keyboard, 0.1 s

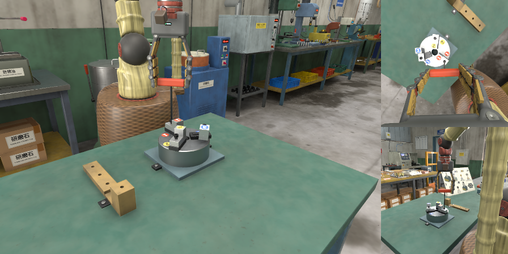R -52 166 688, 0 100 0, -99 0 15, 79. Camera 388, 1 41 91, 100 -2 0

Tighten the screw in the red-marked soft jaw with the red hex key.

> f1 s1 e8 x10
